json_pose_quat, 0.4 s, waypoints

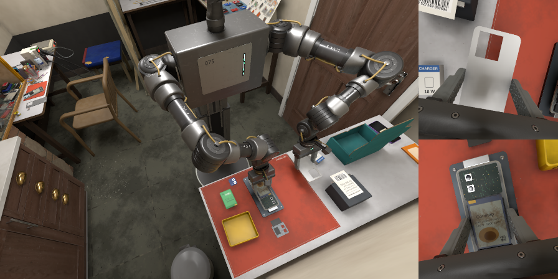R 483 26 44, 32 0 -95, 1 -100 0, 62. L 470 246 104, 32 0 -95, 1 -100 0, 75. Base. Camera 744 -252 940, -57 13 -81, 35 93 -9
{"right": {"position": [0.483, 0.026, 0.044], "rotation": [0.000, -0.986, -0.007, -0.164], "gripper": 0.062}, "left": {"position": [0.470, 0.246, 0.104], "rotation": [0.001, -0.987, -0.005, -0.161], "gripper": 0.075}, "base": [0.000, 0.000, 0.000]}

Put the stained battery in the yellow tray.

{"right": {"rotation": [0.000, -0.986, -0.007, -0.167], "gripper": 0.046}, "left": {"position": [0.469, 0.246, 0.103], "rotation": [-0.001, -0.987, -0.001, -0.161], "gripper": 0.064}}
